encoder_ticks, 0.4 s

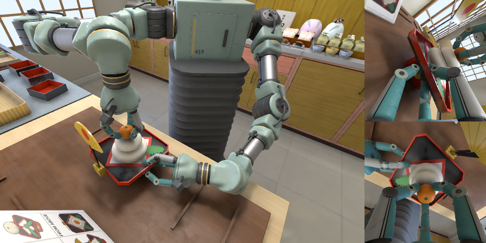R joints 90 58 -83 117 132 -118 -134, 432 -290 165, 0 0 -100, -60 -80 -1, 33, tips 0 -21 145, 21 12 146, -25 15 146. L joints 57 -3 -74 46 -57 69 -118, 483 -236 75, -30 -95 -13, -4 -12 99, 0, tips 0 11 145, 5 -5 145, -5 -4 146. Torso joints 347. Base. Camera 816 -183 515, -77 10 -63, 8 100 5
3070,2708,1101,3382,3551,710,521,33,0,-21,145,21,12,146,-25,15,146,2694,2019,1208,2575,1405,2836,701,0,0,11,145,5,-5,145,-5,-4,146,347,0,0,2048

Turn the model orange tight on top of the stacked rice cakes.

3147,2716,994,3381,3526,787,1077,18,0,10,126,-19,-11,114,14,-8,117,2666,2066,1216,2690,1405,2722,787,39,0,-16,126,-27,16,113,29,17,111,347,0,0,2048
